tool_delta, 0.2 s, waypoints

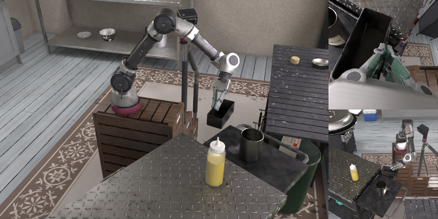R 245 909 1383, -32 72 -62, -87 2 49, 3. Camera 1948, -1 56 83, 100 2 0

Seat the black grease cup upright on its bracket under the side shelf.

R475544532487500512498
